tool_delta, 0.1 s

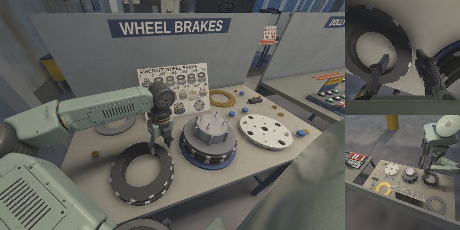R -52 441 317, -7 100 -5, 80 9 60, 65. Base. Head -34 40. Camera 507, 0 64 77, 100 0 0

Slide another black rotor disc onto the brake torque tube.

R496501501500500503500 E500500
